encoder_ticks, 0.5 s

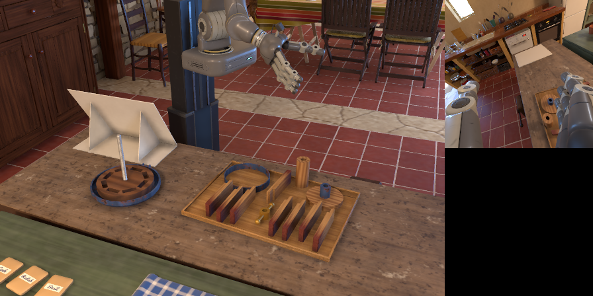R joints 15 5 -16 145 101 57 -51, 565 -88 449, 88 25 -41, 10 -93 -36, 152, tips 0 -92 176, 30 90 178, 0 90 178, -30 90 178. Torso joints 933. Base. Camera 1355 -1352 957, -60 64 -49, 74 68 -2
2220,2103,1864,3693,3193,2699,1467,152,0,-92,176,30,90,178,0,90,178,-30,90,178,933,0,0,2048

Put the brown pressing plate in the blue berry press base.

2218,2101,1866,3694,3200,2695,1468,152,0,-92,176,30,90,178,0,90,178,-30,90,178,933,0,0,2021
